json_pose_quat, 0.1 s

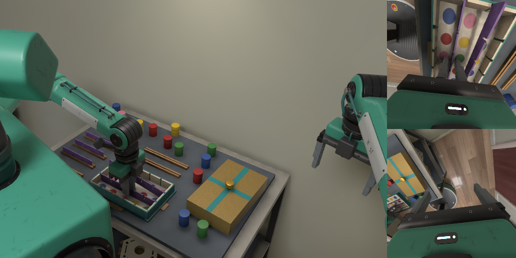R 647 -301 315, 0 0 -100, 0 -100 0, 110. L 438 208 46, -1 0 -100, 97 22 -1, 18. Base. Camera -39 -472 858, 61 55 -58, 70 -72 5
{"right": {"position": [0.647, -0.301, 0.315], "rotation": [0.001, 1.000, 0.000, -0.001], "gripper": 0.110}, "left": {"position": [0.438, 0.208, 0.046], "rotation": [0.005, -0.623, -0.782, 0.001], "gripper": 0.018}, "base": [0.000, 0.000, 0.000]}

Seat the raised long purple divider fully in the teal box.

{"left": {"position": [0.438, 0.207, 0.058], "rotation": [0.009, -0.623, -0.782, -0.001]}}
